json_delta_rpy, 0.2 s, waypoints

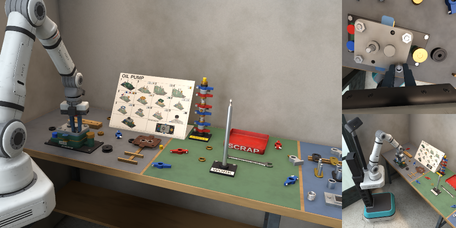R 405 258 901, 0 0 -100, 74 -67 0, 19. Base. Camera -112 -967 1459, 62 70 -35, 76 -65 3

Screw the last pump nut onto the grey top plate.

{"arm": {"position": {"x": 0.1, "y": 0.9, "z": -1.0}, "grip": 0.28}}
